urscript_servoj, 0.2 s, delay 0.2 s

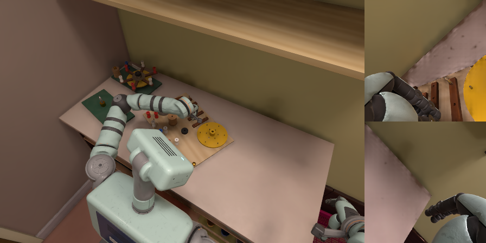R joints -66 88 133 104 156 -123 58, 324 -458 331, 0 0 -100, 100 0 0, 81, tips 13 -10 103, 18 89 104, 3 90 105. L joints 105 54 -64 107 101 -115 121, 591 97 109, 0 0 -100, -99 -17 0, 0, tips 13 -36 104, 20 -42 105, 6 -42 105. Torso joints 112. Base. Camera 25 -220 919, 51 35 -79, 53 -84 -3
servoj([-1.1563, 1.5413, 2.3296, 1.8110, 2.7141, -2.1474, 1.0207]) # right
rq_move(0) # right
set_thumb([0.013, -0.010, 0.103]) # right
set_index([0.018, 0.089, 0.104]) # right
set_middle([0.003, 0.090, 0.105]) # right
servoj([1.8343, 0.9474, -1.1222, 1.8661, 1.7592, -2.0149, 2.1087]) # left
rq_move(255) # left
set_thumb([0.013, -0.036, 0.104]) # left
set_index([0.020, -0.042, 0.105]) # left
set_middle([0.006, -0.042, 0.105]) # left
set_torso([0.112])
set_base([0.000, 0.000, 0.0000])

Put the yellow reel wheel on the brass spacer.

servoj([-1.1555, 1.5412, 2.3276, 1.8101, 2.7132, -2.1466, 1.0191]) # right
servoj([1.8437, 0.9021, -1.1374, 1.8351, 1.7469, -2.0168, 2.1239]) # left
rq_move(237) # left
set_thumb([0.013, -0.026, 0.105]) # left
set_index([0.021, -0.052, 0.107]) # left
set_middle([0.006, -0.052, 0.106]) # left
set_base([0.000, 0.000, -0.0001])
